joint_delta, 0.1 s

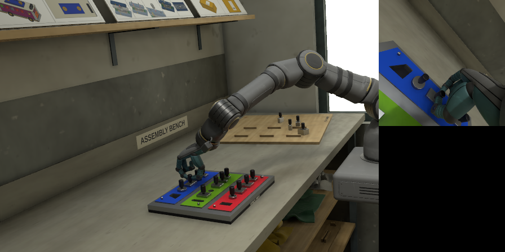R joints -28 55 43 66 -80 64 88, 497 410 35, 6 -1 -100, 100 -4 6, 3, tips 15 27 90, 15 47 92, 5 38 52. Torso joints 442. Base. Camera -134 1381 433, 52 -83 -21, -85 -51 -10

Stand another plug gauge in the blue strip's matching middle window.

R501500500499500500499497t500505498i501495497m500500500 B500500500
